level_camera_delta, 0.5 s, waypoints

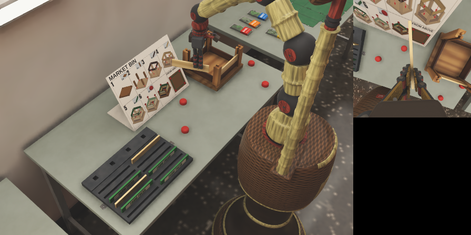R 103 1254 1463, 2 100 -3, 29 2 96, 7. Base. Camera 2306, 0 75 67, 100 0 0

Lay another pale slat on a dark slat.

R548497607501539498493
